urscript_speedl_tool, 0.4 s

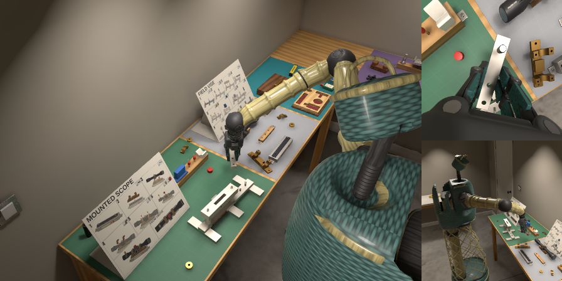R 112 1230 1282, -1 99 15, 100 0 7, 26. Base. Camera 1347, 1 66 75, 100 -1 0

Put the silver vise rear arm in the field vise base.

speedl(in_tool([-0.163, 0.087, -0.059, -0.22, 0.07, 1.30]), a=5)
rq_move(253)
set_base([0.000, 0.000, 0.000])
